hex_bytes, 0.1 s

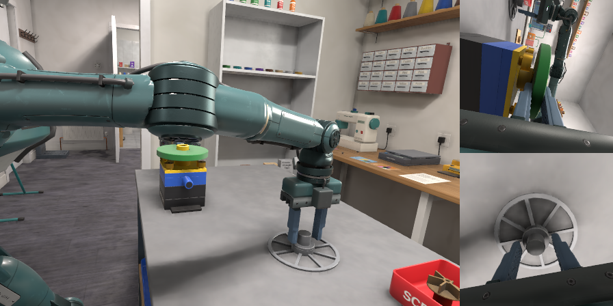R 174 287 533, -1 100 0, 94 1 35, 49. L -136 180 808, 34 -1 -94, 1 -100 1, 16. Base. Camera 323, 1 22 97, 100 -6 0

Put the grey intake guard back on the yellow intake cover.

7FD7FF80E8008008008C4800800800800800800DFF800800800
